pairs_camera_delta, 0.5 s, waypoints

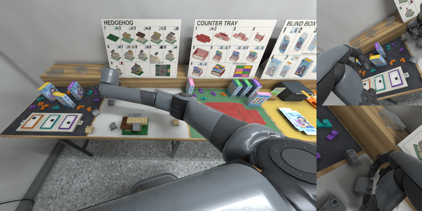R -272 -77 690, -1 64 77, -33 -73 60, 21, tips 17 20 107, 26 71 109, 6 44 75, -13 40 66. L -459 -6 256, 1 63 78, 26 75 -61, 22, tips 18 -20 107, 26 -73 109, 6 -44 75, -13 -40 67. Head -14 51. Camera 498, 0 -63 -77

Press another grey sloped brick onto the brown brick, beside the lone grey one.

R: position x=+0 y=+0 z=+0 grip=-6 thumb thumb_x=+1 thumb_y=+5 thumb_z=-1 index index_x=+0 index_y=-7 index_z=-2 middle middle_x=+0 middle_y=+0 middle_z=+0 ring ring_x=+0 ring_y=+0 ring_z=-1 | L: position x=+0 y=+0 z=+0 grip=+1 thumb thumb_x=+0 thumb_y=+0 thumb_z=+0 index index_x=+0 index_y=+1 index_z=+0 middle middle_x=+0 middle_y=+0 middle_z=+0 ring ring_x=+0 ring_y=+0 ring_z=+0
